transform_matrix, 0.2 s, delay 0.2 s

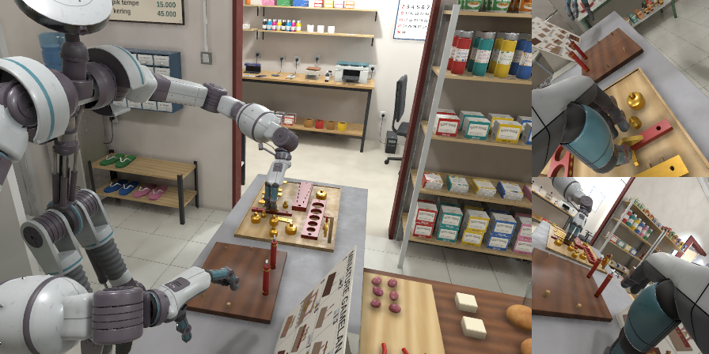R 620 -355 994, 22 43 -87, 37 79 49, 119, tips 21 -14 152, 30 130 154, 6 130 154. L 590 323 915, 0 -1 -100, -9 100 -1, 21, tips 21 -37 153, 33 -79 155, 9 -78 154. Base. Camera 909 -969 1620, -24 88 -41, 96 28 4
right matrix: -0.901 0.375 0.217 0.620 0.433 0.790 0.434 -0.355 -0.009 0.485 -0.874 0.994; gripper: 0.119; thumb: 0.021 -0.014 0.152; index: 0.030 0.130 0.154; middle: 0.006 0.130 0.154
left matrix: -0.996 -0.089 0.000 0.590 -0.089 0.996 -0.005 0.323 0.000 -0.005 -1.000 0.915; gripper: 0.021; thumb: 0.021 -0.037 0.153; index: 0.033 -0.079 0.155; middle: 0.009 -0.078 0.154
base: 0.000 0.000 0.000

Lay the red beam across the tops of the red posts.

right matrix: -0.901 0.374 0.217 0.620 0.433 0.790 0.434 -0.355 -0.009 0.485 -0.874 0.995; middle: 0.006 0.130 0.155
left matrix: -0.996 -0.088 0.000 0.589 -0.088 0.996 -0.004 0.323 0.000 -0.004 -1.000 0.897; thumb: 0.022 -0.037 0.153; index: 0.034 -0.079 0.155; middle: 0.009 -0.078 0.155
